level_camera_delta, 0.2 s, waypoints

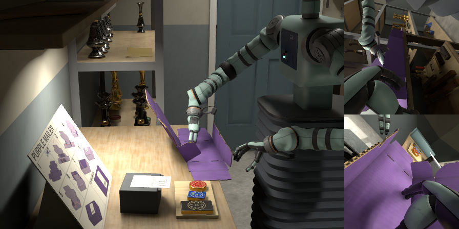R 83 639 1612, -8 100 -2, -17 -3 -98, 81, tips 14 -10 102, 18 89 104, 4 89 106. L 249 630 1414, -60 80 -9, 47 26 -85, 50, tips 13 -8 104, 18 -70 105, 3 -71 105. Base. Camera 1452, 0 30 95, 100 0 0

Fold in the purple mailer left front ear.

R500510501501500499491t496504500i500500500m500498501 L499501499500500501500t500499500i500500500m500500500 B500500500
